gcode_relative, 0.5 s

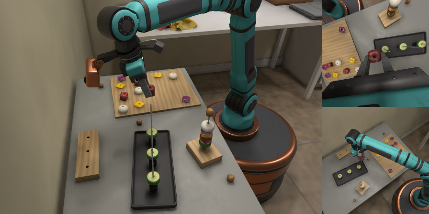R 502 505 212, -30 -7 -95, -22 98 0, 31. Camera 397 1142 660, 8 -78 -63, -100 -9 0

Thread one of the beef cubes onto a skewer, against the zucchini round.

G91 G1 X6.6 Y26.8 Z1.1 A0.3 B-0.2 C-1.7 S25.6
